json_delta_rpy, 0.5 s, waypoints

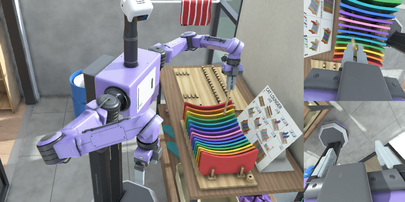R 329 -429 419, 0 0 -100, 0 -100 0, 94. L 462 316 359, 13 -23 -97, -86 -51 1, 11. Base. Camera 618 -1103 1244, -31 75 -59, 91 41 4

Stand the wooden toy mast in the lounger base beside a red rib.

{"right": {"position": {"x": 0.0, "y": 0.0, "z": -0.1}, "rotation": {"roll": 0.1, "pitch": 0.0, "yaw": 0.0}}, "left": {"position": {"x": 135.3, "y": -162.7, "z": 17.2}, "rotation": {"roll": 0.0, "pitch": -0.4, "yaw": 0.1}, "grip": 0.07}}
